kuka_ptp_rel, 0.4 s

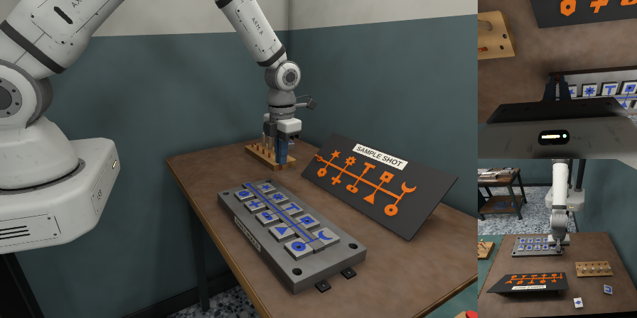R joints -9 44 101 0 35 -5, 604 90 94, 1 1 -100, 24 -97 0, 6. Torso joints 584. Base. Camera 352 -566 400, 18 90 -40, 98 -22 -4

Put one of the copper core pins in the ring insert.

PTP_REL {A1 10.99, A2 -2.70, A3 6.24, A4 0.12, A5 -3.54, A6 -11.09}
GRIP(0.5)
